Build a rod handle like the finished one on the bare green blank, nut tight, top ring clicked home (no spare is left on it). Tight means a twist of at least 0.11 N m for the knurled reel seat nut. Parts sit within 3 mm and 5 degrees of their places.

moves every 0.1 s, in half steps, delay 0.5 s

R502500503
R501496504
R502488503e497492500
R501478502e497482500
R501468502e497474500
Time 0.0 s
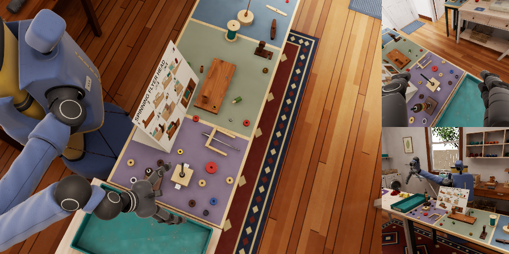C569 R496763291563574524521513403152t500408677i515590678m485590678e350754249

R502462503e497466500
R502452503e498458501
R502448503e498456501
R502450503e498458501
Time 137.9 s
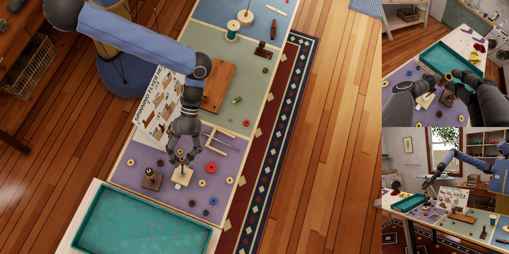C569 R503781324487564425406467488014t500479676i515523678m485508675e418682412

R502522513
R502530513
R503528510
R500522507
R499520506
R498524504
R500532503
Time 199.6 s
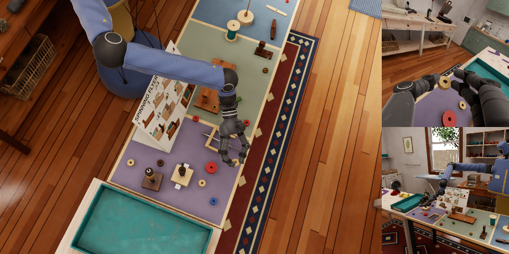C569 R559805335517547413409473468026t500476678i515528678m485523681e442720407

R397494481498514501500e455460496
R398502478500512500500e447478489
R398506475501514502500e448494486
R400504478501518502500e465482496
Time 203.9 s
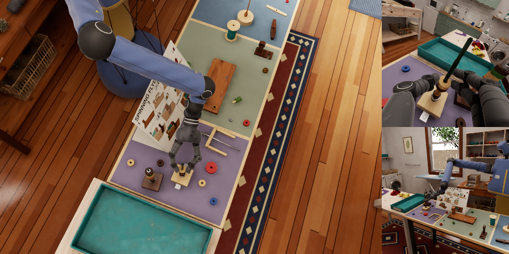C569 R505820328484547413404472502026t500476678i515528678m485522681e434711406

Rt500502499m500497499
Rt500499500i500501500m500501500
Rt500498500i500503500m500502500
Rt500497500i500504500m500503500
Rt500496500i500505500m500504500
Rt500490499i500510500m500512498
Rt500493498i500506500m500508497
Ri500502500m500505498
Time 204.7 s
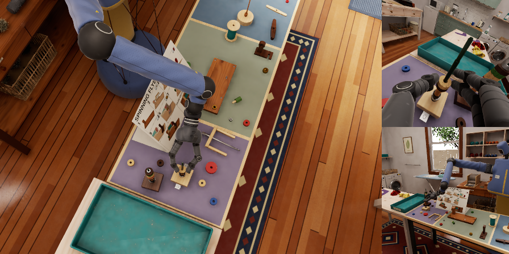C569 R505820328484547413404472502030t500474678i515529678m485524681e434711406

Rt500500499i500497500m500500499
R499496506i500495500
R501492519t500501500
R506488535i500497500
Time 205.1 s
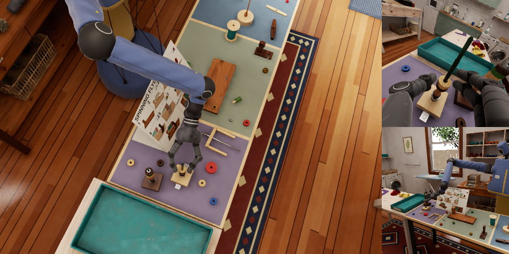C569 R505820328484547413404472502046t500466678i515537678m485532679e434711406

R517486557
R531490574500498500500e545490522
R551506577500490500500e553490526
R567520575500482500500
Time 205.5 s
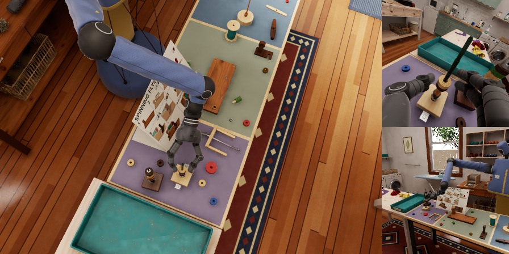C569 R505820329484547413404472502045t500466677i515533678m485533678e434710406

R576532571500478500500
R581534567500478500500
R580530563501476502500
R583530564501470502500
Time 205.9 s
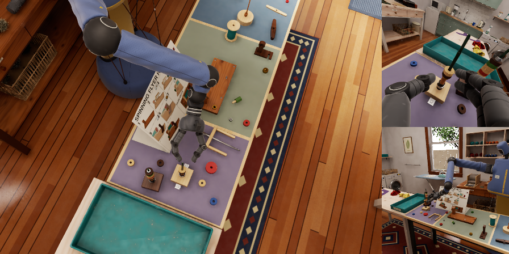C569 R512819343488547413404472499043t500466677i515532678m485533678e442707410

R582528559500466500500
R585526557502464499500e489536485
R587526558502462499500e459564463
R583528556502462499500e448580456
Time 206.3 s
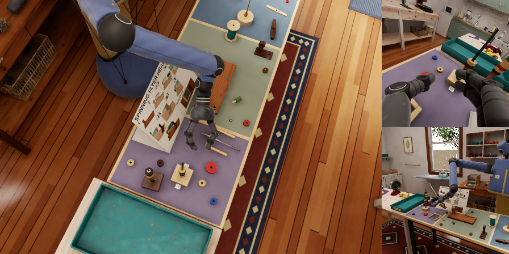C569 R529827357502547412406472483043t500466677i515532678m485533678e452711414

R584524558500464497500e460574465
R585520560500468497500e488544487
R587518563500472497500
R586518564502472499500e523514508
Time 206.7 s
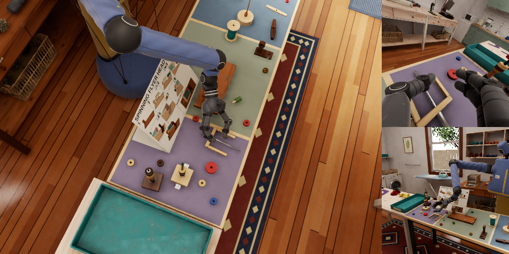C569 R549834370524548416413471459043t500466677i515532678m485533678e452718413

R573516556500474500500e506524501
R558516547502478499500
R537518530500486497500
R519520516
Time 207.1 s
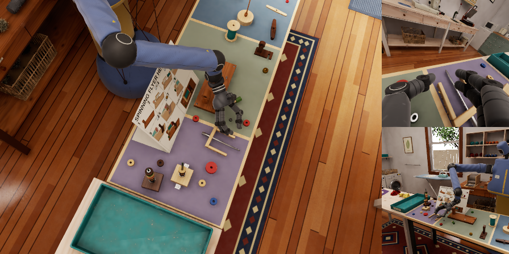C569 R571840385544548424426472439043t500466677i515532678m485533678e451728410

R506512505
hold
R498496501
hold
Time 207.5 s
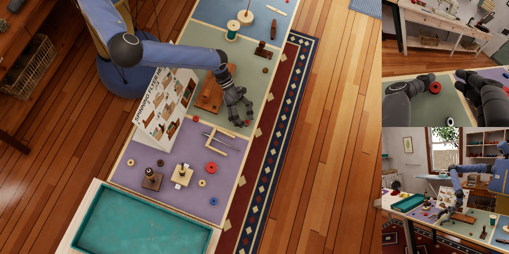C569 R582845393553548430433472431043t500466677i515532678m485533678e455732412

hold
hold
hold
R497498502
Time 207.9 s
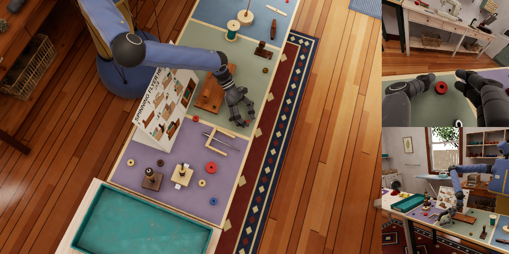C569 R582846393553548430434473430043t500466677i515532678m485533678e455733412

hold
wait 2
R500498503t500502500i500499500m500498500
R498504504t500509498i500493499m500492498
R498506504t500503499i500498500m500497499
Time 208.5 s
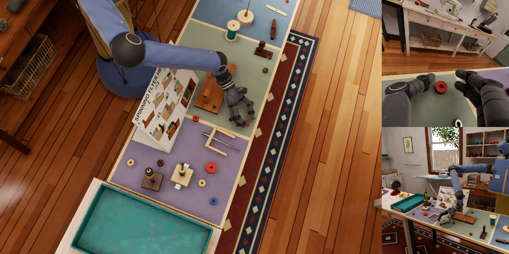C569 R582846393553548431434473430043t500466677i515532678m485533678e455733412

R498508504t500510497i500492498m500491498
R498506504t500498501i500501501m500501501
R499506506t500506499i500495499m500496499
R501506504t500496502i500502501m500503501
R500508503
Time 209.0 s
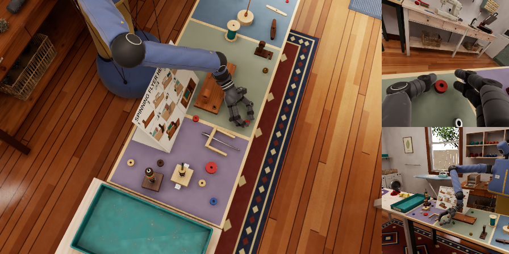C569 R582847394553548430434473430033t500472675i515528677m485528677e455733412

R500508503
R500508503e493522497
R500496503e503504500
hold
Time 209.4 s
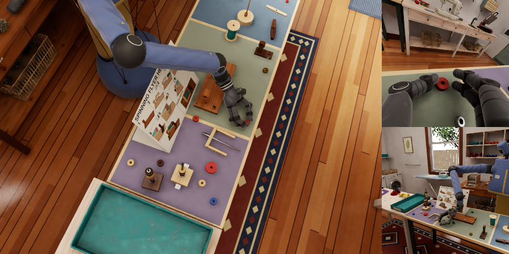C569 R581850394553548430434473430030t500474676i515526677m485526677e456735413

Rt500498500
Rt500499500
hold
hold
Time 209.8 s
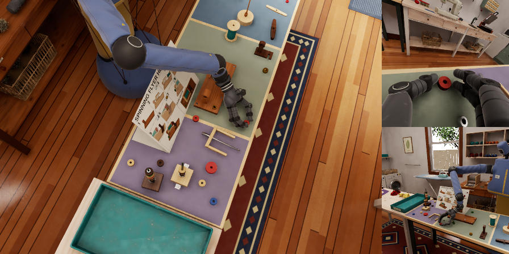C569 R581851394553548431434473430033t500472676i515527678m485528678e456736412

R500500503e499512498
R500502503e492520496
Rt500498501e493516497
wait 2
Rt500504500m500492501
